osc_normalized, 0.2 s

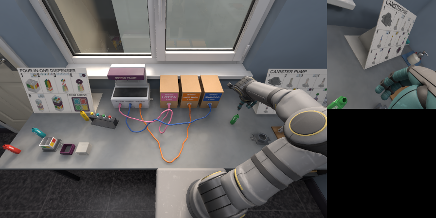R 468 -264 207, 0 0 -100, 31 -95 0, 43, tips 13 11 104, 20 68 105, 6 67 105. Base. Head 0 52. Camera 15 158 773, 62 0 -79, 0 -100 0

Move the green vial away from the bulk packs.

[0.041, -0.067, -0.150, 0.000, -0.001, 0.014, -0.08, 0.000, 0.000, 0.000, 0.000, 0.000, 0.000, 0.000, 0.000, 0.000, 0.000, 0.000, 0.000, 0.000, 0.000]
